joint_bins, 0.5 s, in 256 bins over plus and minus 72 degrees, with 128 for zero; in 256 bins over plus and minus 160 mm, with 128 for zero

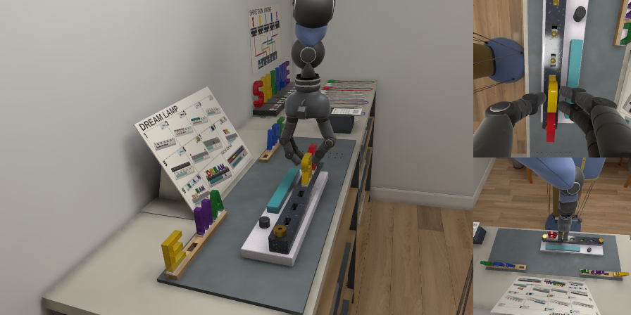R joints 124 17 -132 129 -48 7 -165, 566 -49 1002, 2 -1 -100, 100 -3 2, 23, tips 0 -23 177, 15 22 178, -15 22 178. Torso joints 753. Base. Camera 372 836 1392, 37 -84 -39, -92 -37 -9

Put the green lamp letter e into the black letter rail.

133 132 128 129 126 134 136 41 128 127 128 128 129 128 128 129 128 128 128 128 128
